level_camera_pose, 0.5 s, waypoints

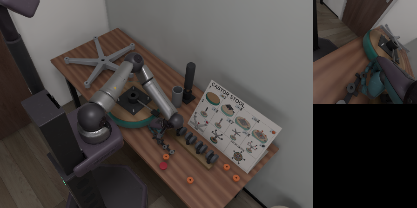R 6 1281 834, 0 100 0, -78 0 62, 9, tips 18 30 107, 18 63 108, 6 44 65, -10 42 58, -22 41 53. Base. Camera 1307, 1 77 64, 100 -1 0
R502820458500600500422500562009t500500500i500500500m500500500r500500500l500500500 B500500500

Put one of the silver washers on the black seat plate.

R501812460500600500422500562000t500510495i502488494m500501499r499501499l500501499 B499500500
